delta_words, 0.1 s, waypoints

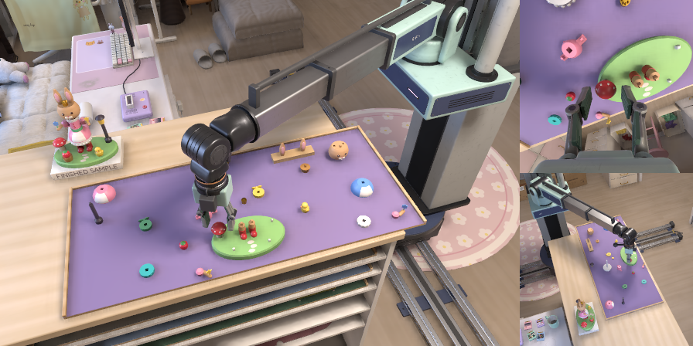R -123 755 595, 0 100 0, 98 0 -19, 46. Base. Camera 1669, -3 71 70, 100 4 0

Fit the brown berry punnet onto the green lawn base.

R right 30 up 20 away 30 tipaway 0 close 2 B500500500
